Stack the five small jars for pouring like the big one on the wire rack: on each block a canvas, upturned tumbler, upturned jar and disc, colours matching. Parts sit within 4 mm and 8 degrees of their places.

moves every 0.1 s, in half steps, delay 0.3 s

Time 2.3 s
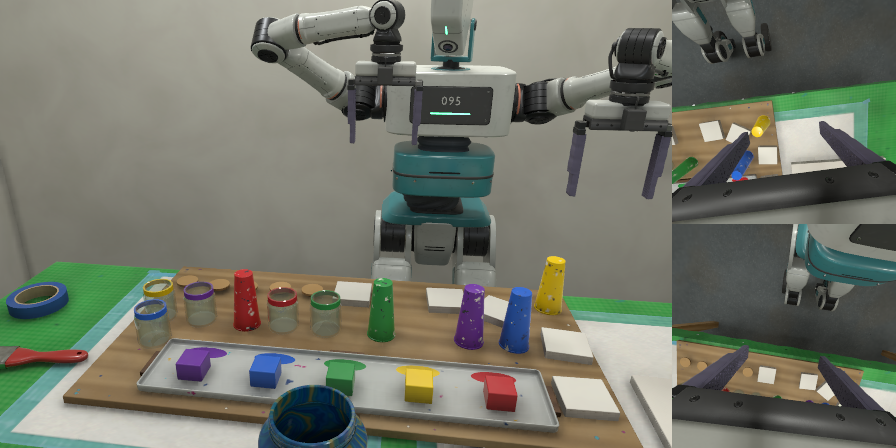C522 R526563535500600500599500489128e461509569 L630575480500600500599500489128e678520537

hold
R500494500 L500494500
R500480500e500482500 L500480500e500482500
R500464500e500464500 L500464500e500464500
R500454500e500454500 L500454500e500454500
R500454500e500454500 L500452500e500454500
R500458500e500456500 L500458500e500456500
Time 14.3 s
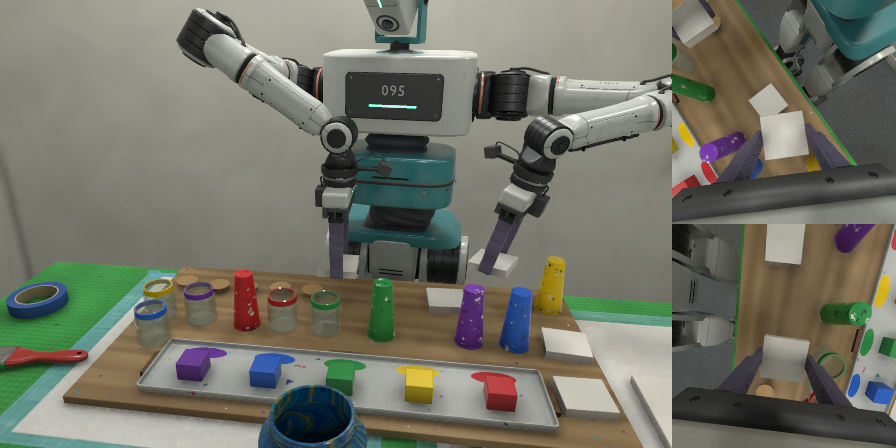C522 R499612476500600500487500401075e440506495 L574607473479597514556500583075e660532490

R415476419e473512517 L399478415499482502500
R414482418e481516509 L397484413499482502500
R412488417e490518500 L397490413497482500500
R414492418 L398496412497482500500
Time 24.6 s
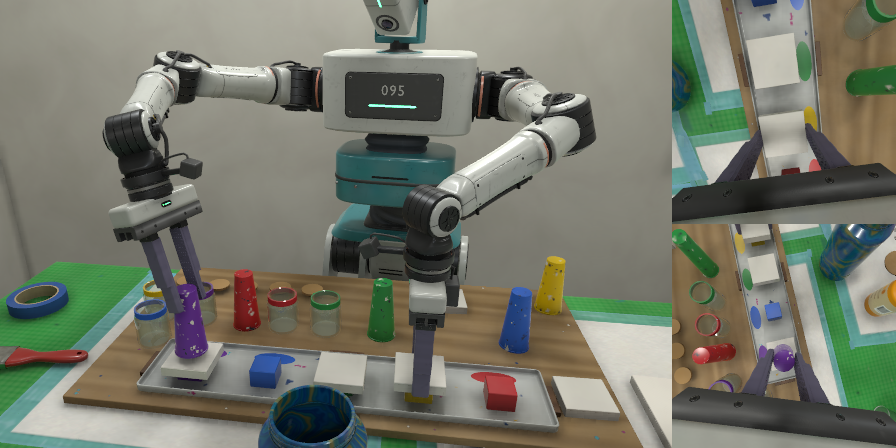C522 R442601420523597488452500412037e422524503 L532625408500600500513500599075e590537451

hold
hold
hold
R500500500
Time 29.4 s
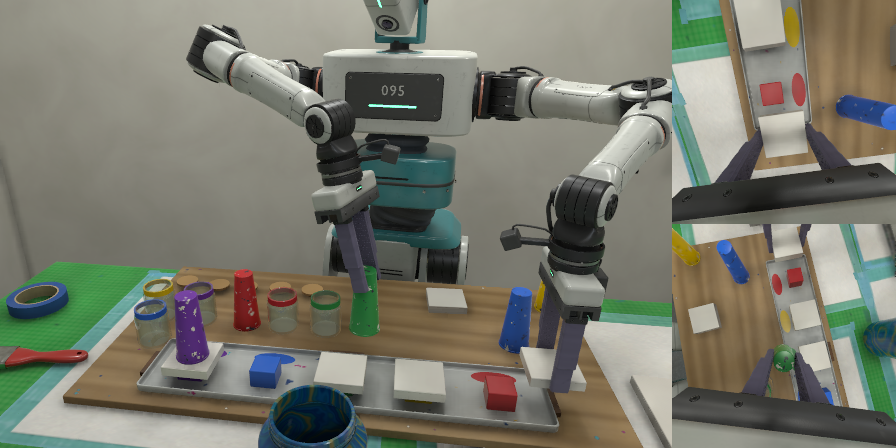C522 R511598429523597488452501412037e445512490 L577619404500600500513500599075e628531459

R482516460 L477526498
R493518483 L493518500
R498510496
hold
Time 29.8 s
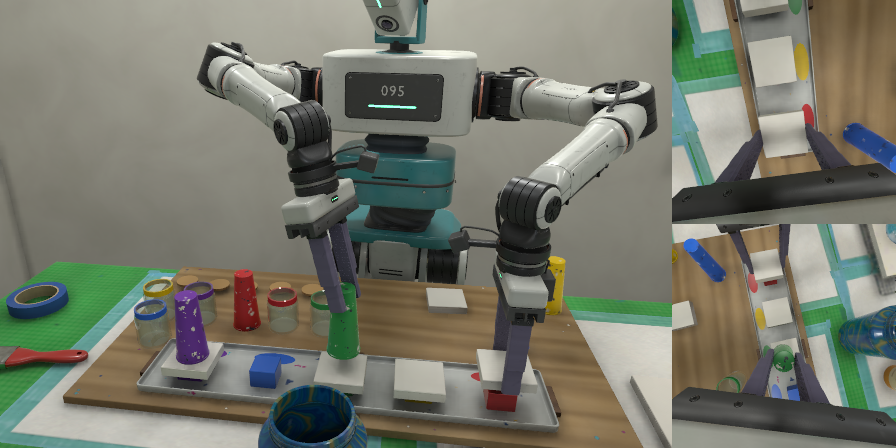C522 R503597413523597488452501412037e450519486 L562621404500600500514500599075e615532454

L500500500
hold
R500502500 L500502500
R501506498 L501508498
R501512498 L501514498
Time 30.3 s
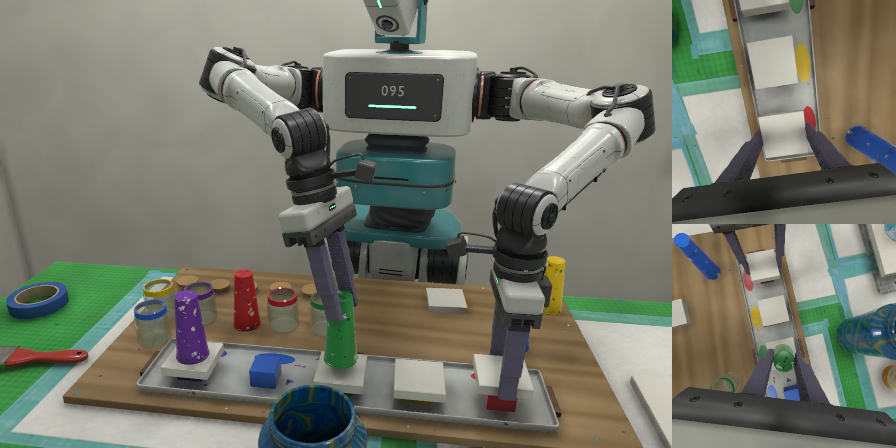C522 R503599412523597488452500412037e451521485 L562622404500600500513500599075e614533454

R503516500 L501518498
R500516500 L500520500
R500514500 L500518500
R500512500500500500515 L500514500500500500515
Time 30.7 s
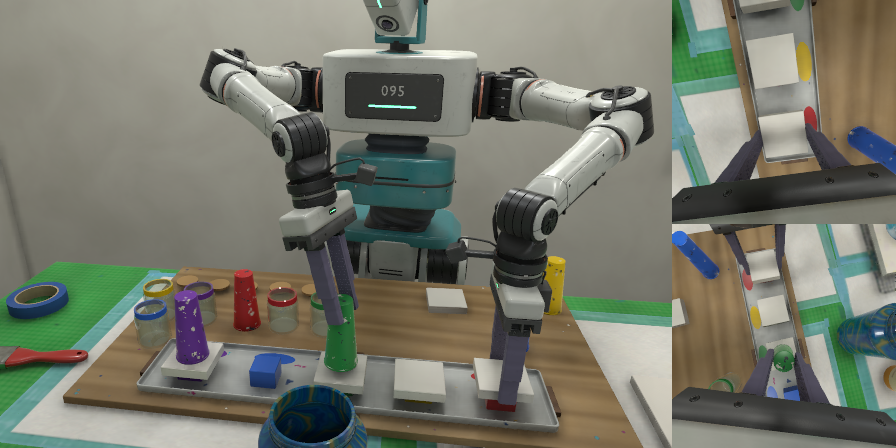C522 R503601412523597488452500412037e451522485 L562624404500600500513500599075e614534454

hold
R500502500
hold
hold
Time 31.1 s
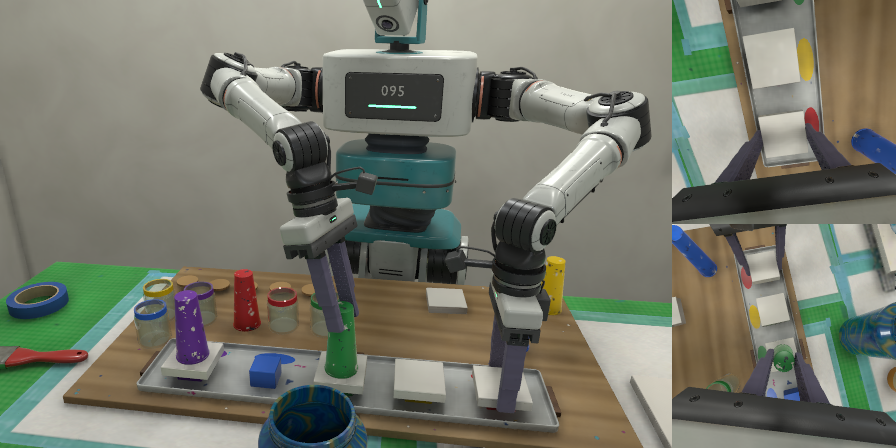C522 R503603412523597488452500412037e451523484 L562627404500600500513500599075e613536453

L500500500
R500498500 L500496500
R500490500 L500480500
R495476504 L496458502
R477458515500498500500 L477424511501496506500
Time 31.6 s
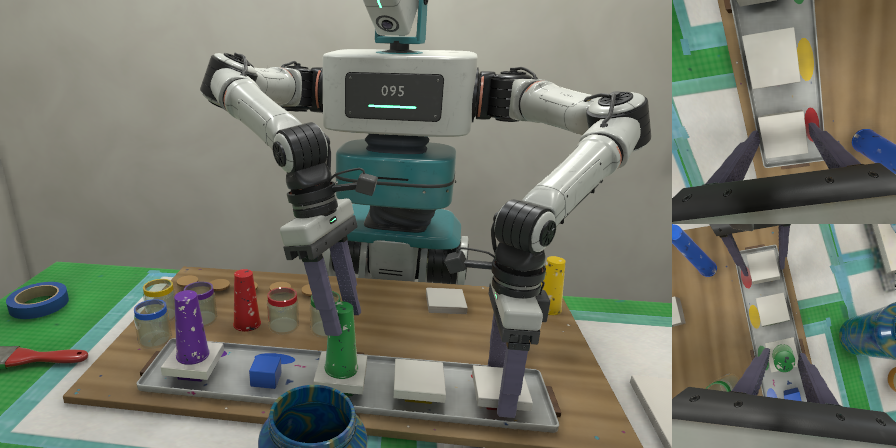C522 R503604412523597488452500412052e451523484 L562628404500600500513500599090e613536453

R457448528500496503500 L456398523500492510465
R430452546502494504500 L430398536499490512500e501448506
R409468558504494508500e429462547 L409416548499490514500e486458502
R397484564504492508500e426470555 L393438556501490516500e477468498
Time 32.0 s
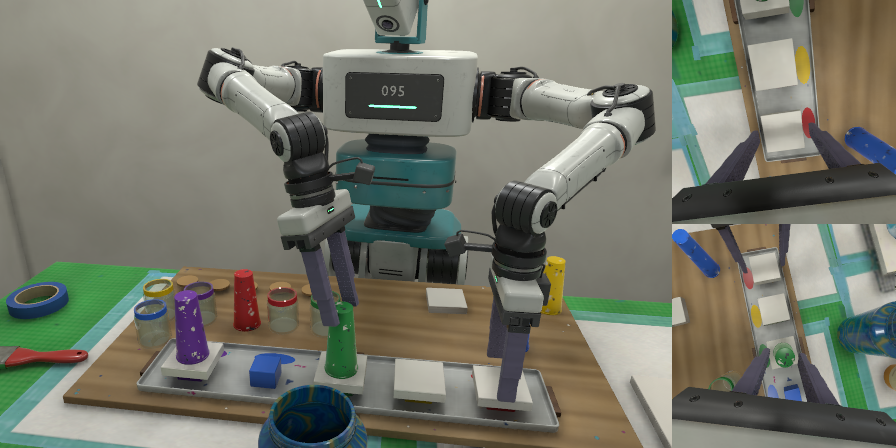C522 R501599413523597488453500412052e449520486 L560619405498600500512500599090e615532454

R398490567504490508500 L385454560500488517500
R398494567506490509500 L379468561500486517500
R396494565506492509500 L377478561500486517500
R395496567506492509500 L375486563499486519500
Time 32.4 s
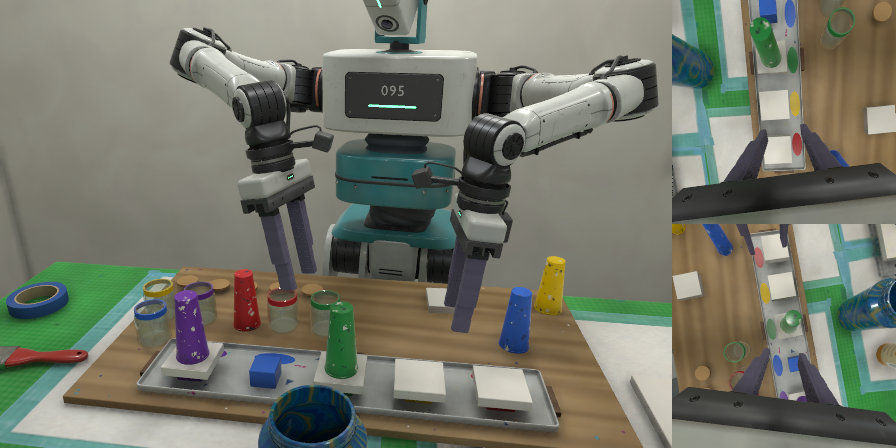C522 R483591425518598490457499410052e434513496 L542600414488599498504502600055e613522454

R396494568505490511500e448492568 L377492564499486519500
R398494567505490511500e454494568 L377498564499486519500
R398492567506490509500e457500570 L377502561499486519500
R396494565506490509500 L375504563499488519500
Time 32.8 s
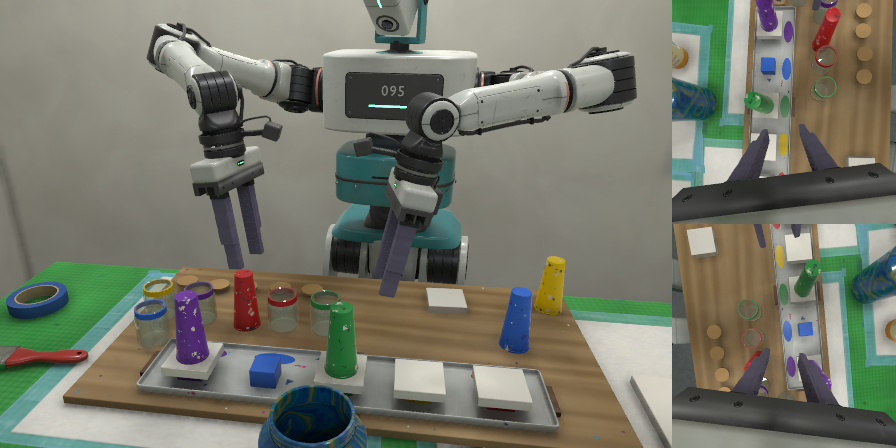C522 R460590439513599494463499407052e419511510 L515594428476597496494503600055e602520453

R397494564505492511500 L378506562499488519500
R404492561504492508500 L378506562500488517500e411502514
R413494555503494507500 L382508560498488516500e405500522
R427496546504496505500 L394516554498490513500e412508525
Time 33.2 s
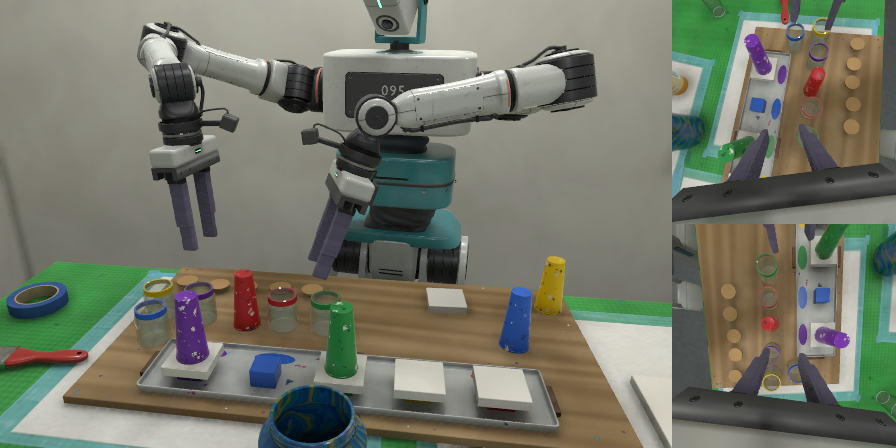C522 R438588454506600497471499404052e409512526 L488595442464593492483503599055e586520453

R445496535504496505500 L411522544499492512500e425516525
R468498521e492516519 L447526526500494507500
R482498512e493516513 L479524509499496504500
Re498508503 L496514499
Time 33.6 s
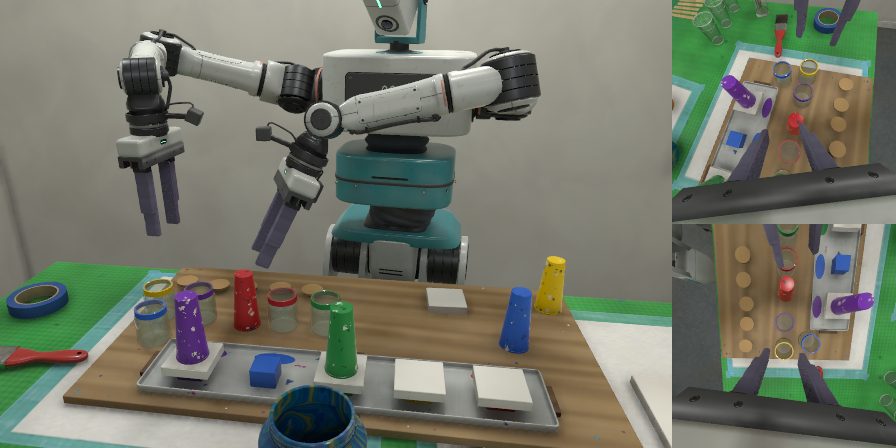C522 R419587466502600499475499403052e403515540 L463597455455589488475501597055e566521457

hold
R500500500 L501500498
hold
L501502498
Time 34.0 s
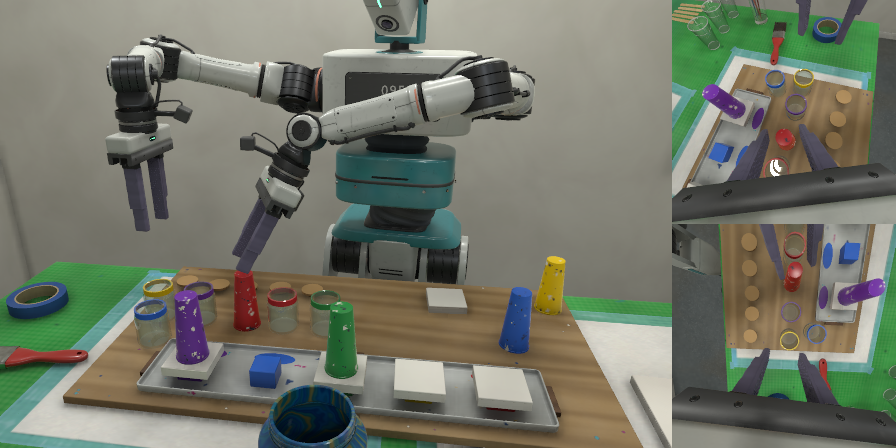C522 R414586469501600500476500403052e401518543 L455601459452587486472500596055e559523460

L500514497
L500528497
L500538497
L500540497
L501534498
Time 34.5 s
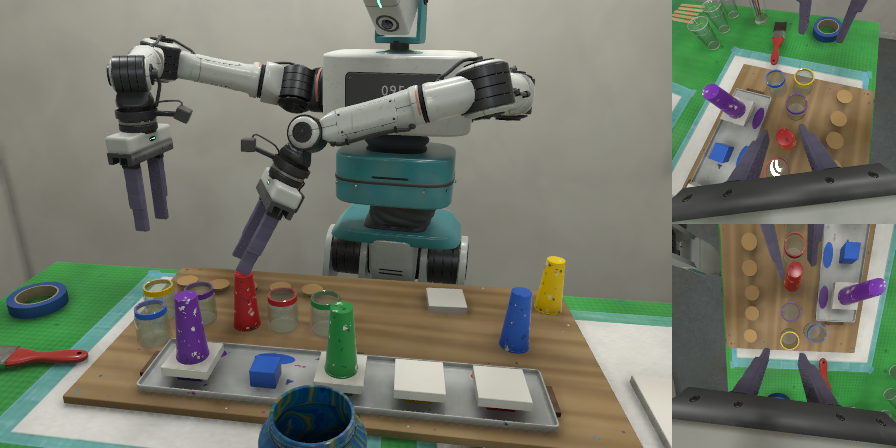C522 R414586469500600500476500403052e401518543 L455603458452587486472500596055e559524459

L500526500500500500478
L500514500
hold
hold
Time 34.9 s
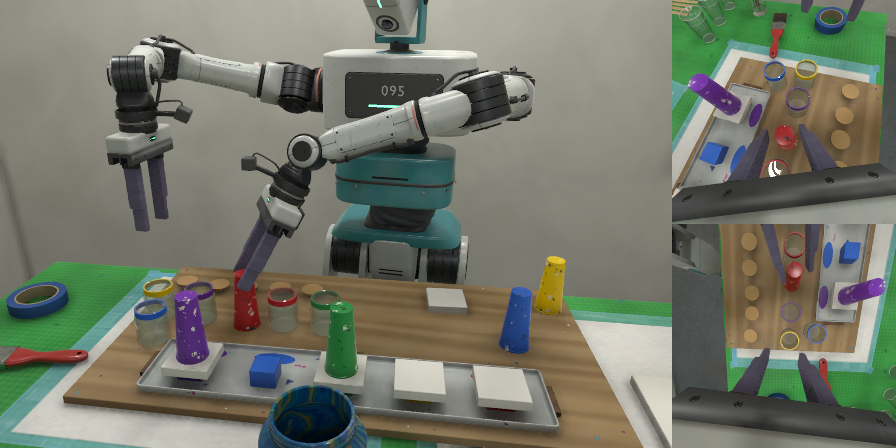C522 R414586469500600500476500403052e401518543 L455611458452587486472500596055e558529459

hold
hold
R500500500500500500540 L500496500
R500500500500500500540 L500478500500500500494
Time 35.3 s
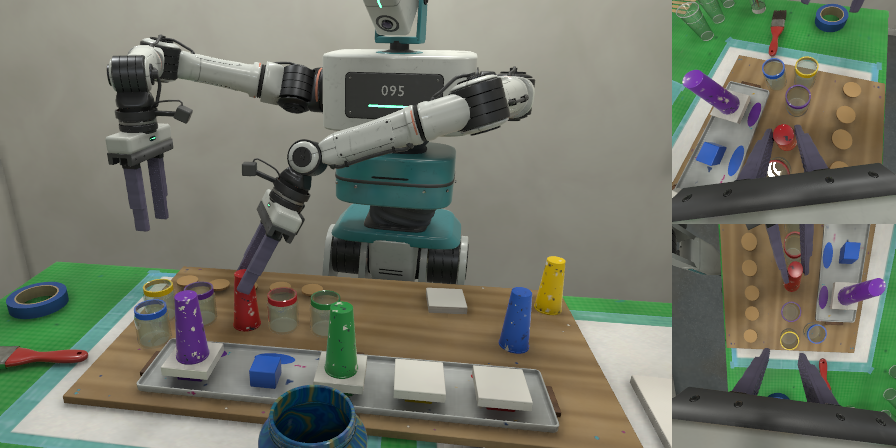C522 R414586469500600500476500403052e401518543 L455613458452587486472500596038e558530459

R500500500500500500540 L500452500
R500500500500500500540 L500414500
R500500500500500500540 L500392500
R500500500500500500524e497512500 L500424500
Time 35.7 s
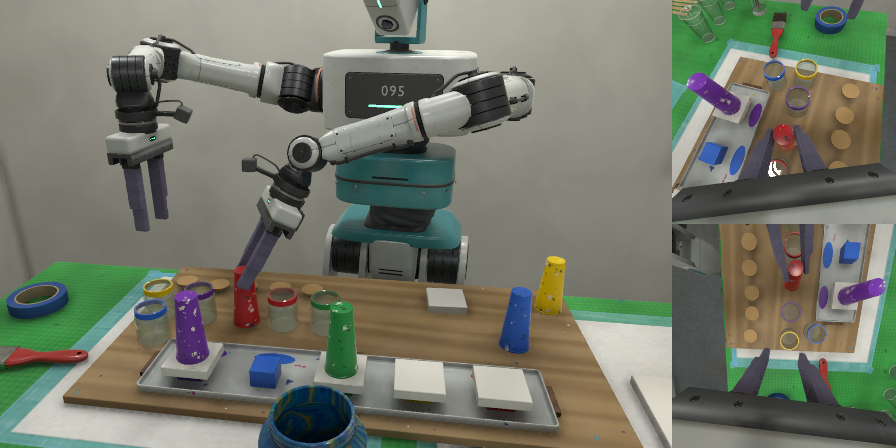C522 R414586469500600500476500403052e401518543 L455609458452587486472500596038e558529459

Re494526501 L500474500
R500502500e495528496
Re496526499
Re496530499
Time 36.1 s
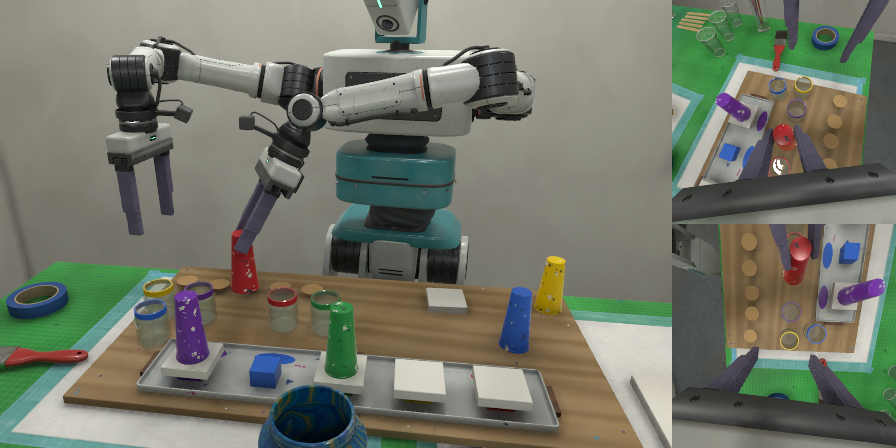C522 R414586469500600500476500403092e401519543 L455592458452587486472500596038e561520460

Re497528498
Re498524496
R503500500e499522494 L501496498
R519504501e500514497 L516454492
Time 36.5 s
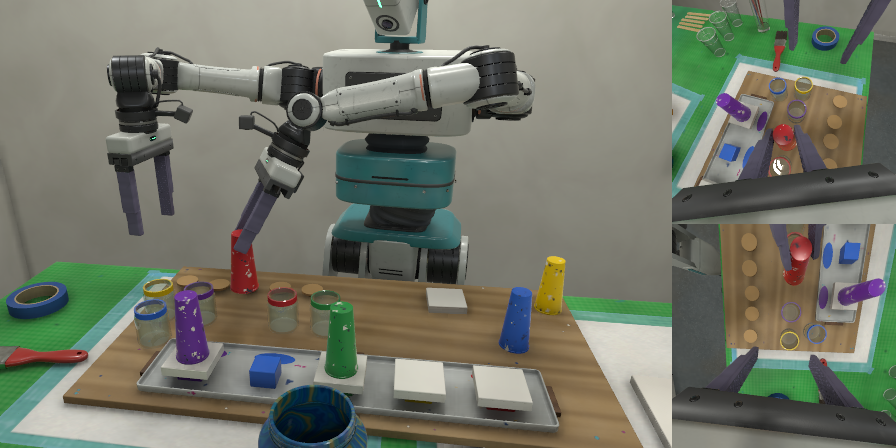C522 R414586469500600500476500403093e400525543 L455592458452587486472500596038e561520460

R540510502e501506491 L537408480
R578516505499498502500 L570410464
R611524507500496500500 L598442450
R627530508500496500500 L612474440502500501500e617490478
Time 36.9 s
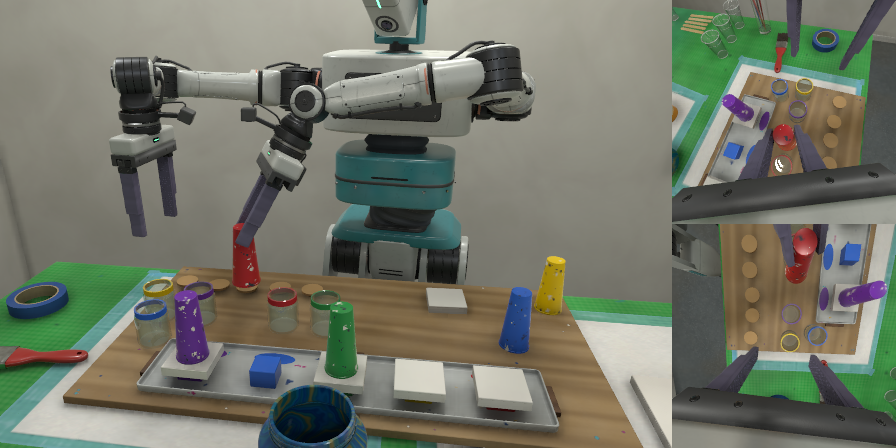C522 R416587469500600500476500403093e400530542 L458586457452587486472500596038e563518459

R633532507500496500500 L619496438e619500485
R633532510501496498500 L621512439
R632530509501496498500 L619520438
R632530509500496497500 L619528438
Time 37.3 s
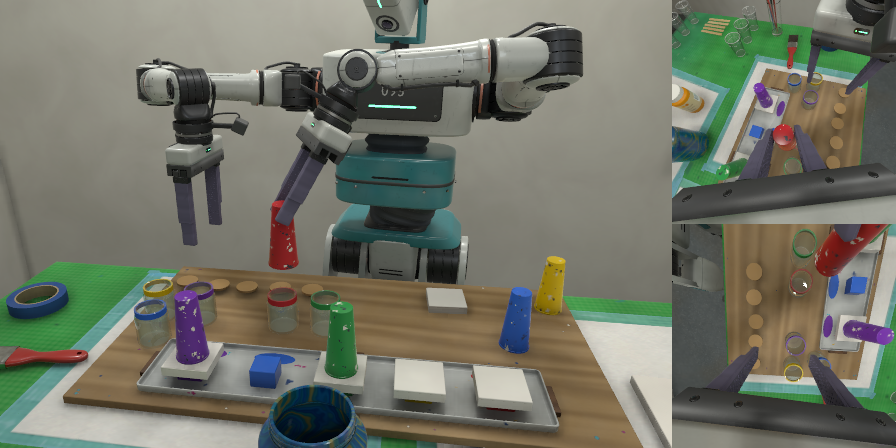C522 R440593471499600500478499402093e401531536 L479575445451586486472500596038e583511455

R632532509500496497500 L618530440
R630530508501496498500e564506405 L618530440
R630530508501494498500e576504405 L616530438
R630530508 L619532438
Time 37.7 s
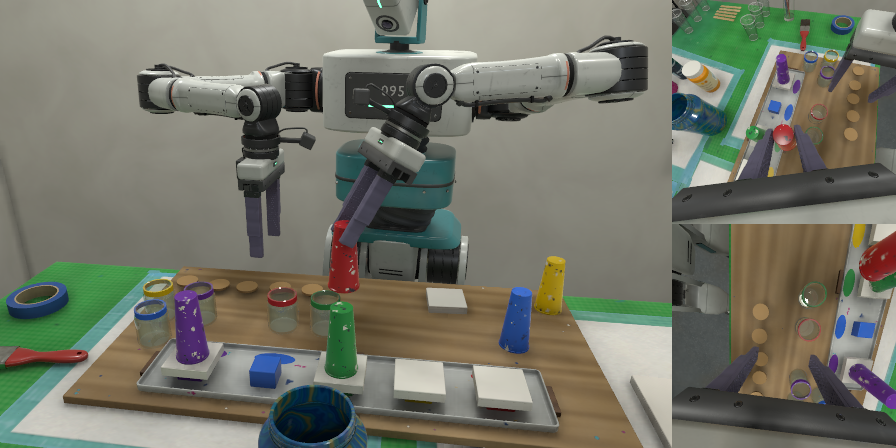C522 R469599473500600500481500402093e408532520 L505579432451586486472500596038e609516455

R629530509498496499500 L618532440
R629530509498494499500 L616530438
R630530508 L616530438
R629530507500496497500 L607534444
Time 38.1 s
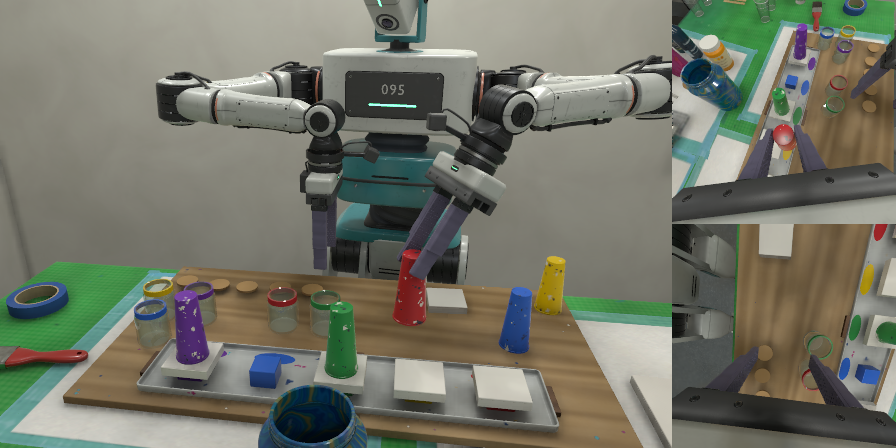C522 R498606475499600500485500401093e424534499 L531586419452586486472500596038e629524460

R629530509500496497500 L591538452e526516519
R629530509500496497500 L558536471
R627530508500496500500 L528530486
R610536505498496499500 L508518496
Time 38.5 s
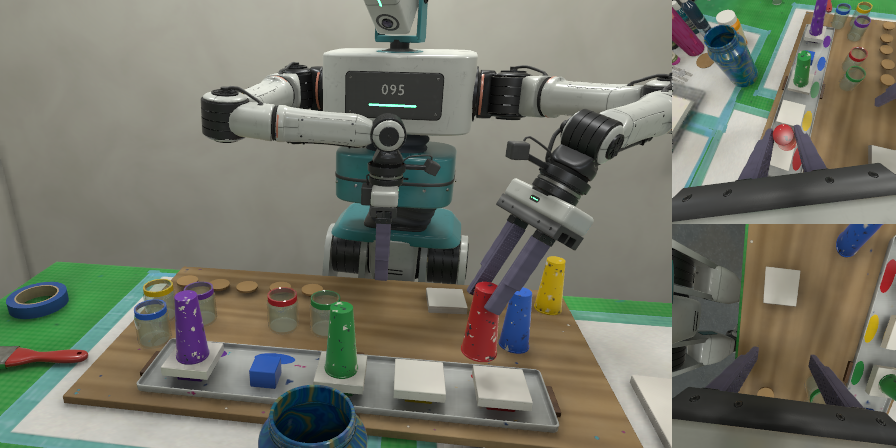C522 R526613476500600500488500401093e448539484 L555593406452586486472499596038e641531467

R588540505500496497500 L501506498
R553534501
R522526501
R504514498
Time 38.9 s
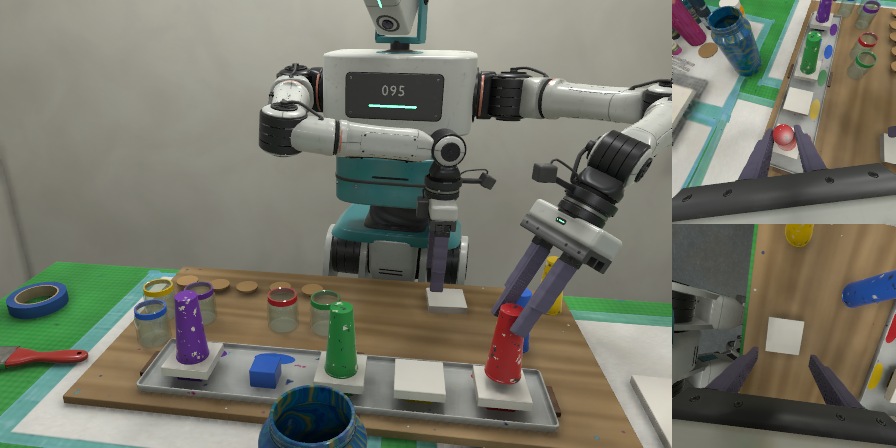C522 R552620478499600500491500400093e475544480 L561598403452587486472500596038e643533469

hold
hold
R500500500
R500502500
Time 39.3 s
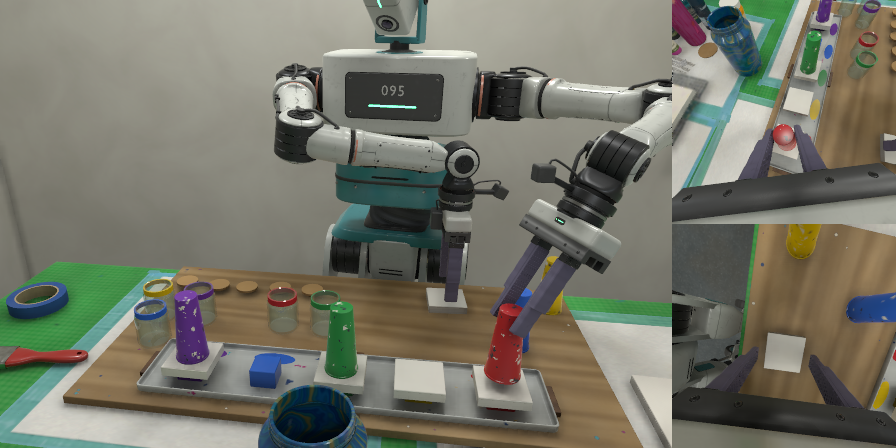C522 R557625478500600500491500400093e482547480 L561598403452587486472500596038e643533469

R500510500 L500504500
R500520500 L501510498
R500528500 L501516498
R500530500 L501518498
R500528500 L500516500
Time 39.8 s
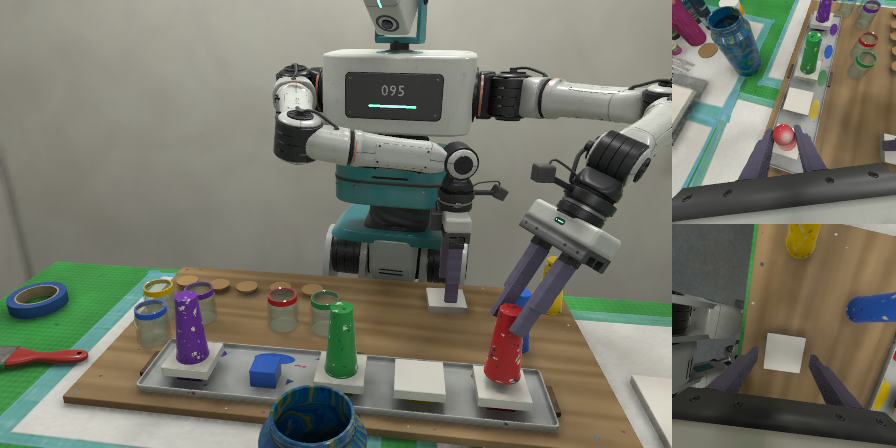C522 R557626478500600500491500400093e482548480 L561598403452587486472500596038e643533469

R500522500500500500479 L500510500500500500514
L500506500
L500502500
hold
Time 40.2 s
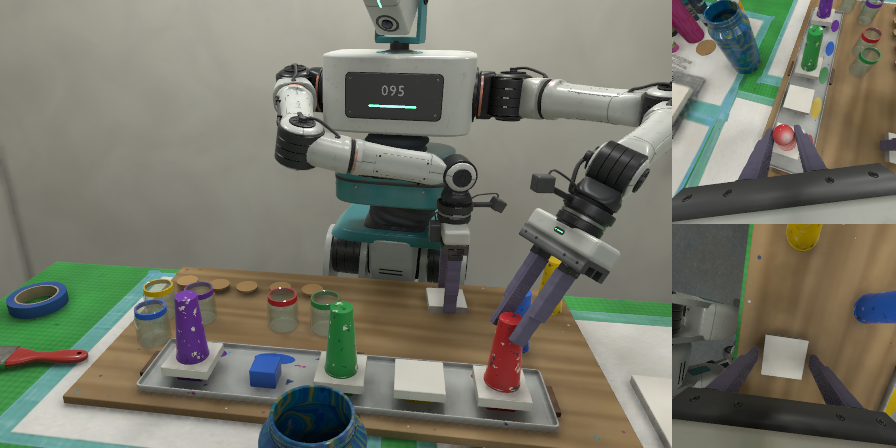C522 R557632478500600500491500400093e483551481 L561602403452587486472500596038e642534468

hold
R500500500
R500498500500500500495 L500498500
R498484499500500500494 L500490500
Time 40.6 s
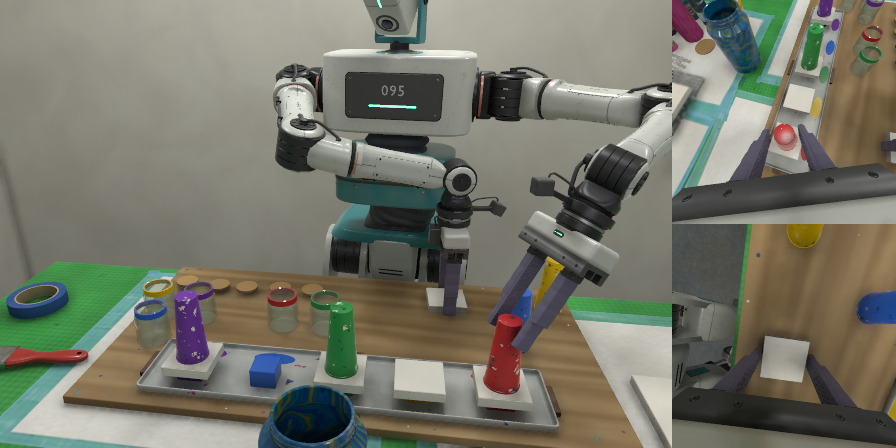C522 R557633478500600500491500400075e483552481 L561603403452587486472500596052e642534468

R495462496 L502480504
R481428486 L510458517499504502500
R463402473 L521442532500508503500
R438402455 L537448559501512506500
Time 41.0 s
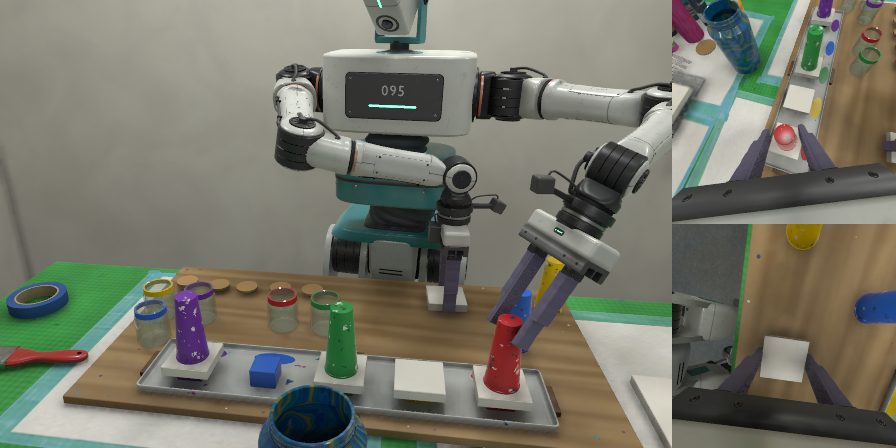C522 R556631478500600500491500400075e482551481 L561601403452587486472500596052e642534468

R419416441499502502500 L552464582501516508503
R407432430 L560484595500520510500
R401448426 L562498599500522510500
R395460424502502501500 L562508599502522511500
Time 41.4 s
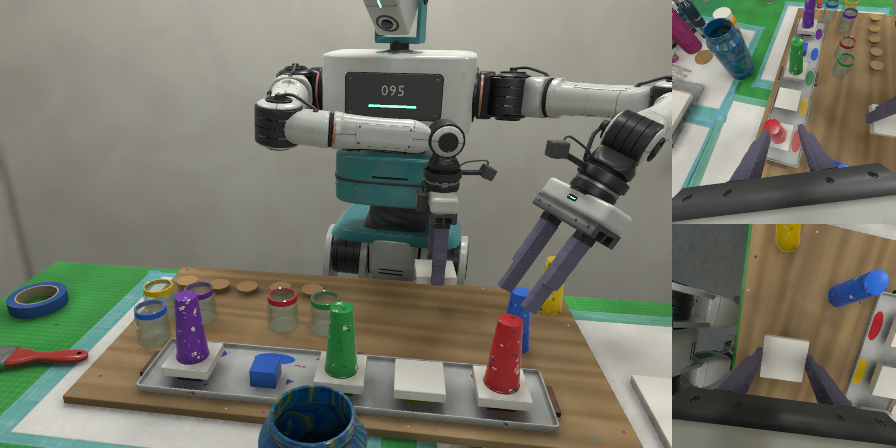C522 R546612471501600500491500400075e473541479 L567591413448585489478499598052e649532475

R393468423 L562512599502522511500
R391476421 L562514602502524511500
R393482420499502502500 L562514602502524511500
R393488420 L563514600502522511500
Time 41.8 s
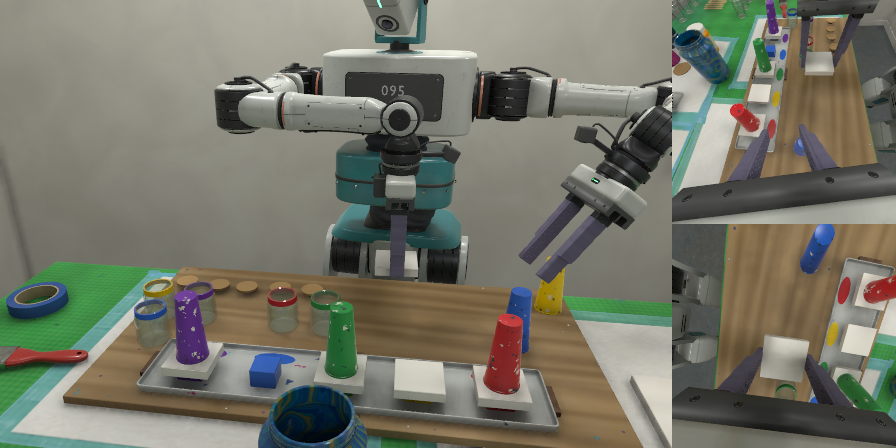C522 R524600455501600500490500401075e456534482 L580590434441581497493499600055e663535494

R391496419499502502500 L563516600502522511500
R391508421499502502500 L560516595502520511500
R393524423499502502500e490504503 L554518586501518508500e502516576
R402548427e500518497 L542524568501514506500e499520556
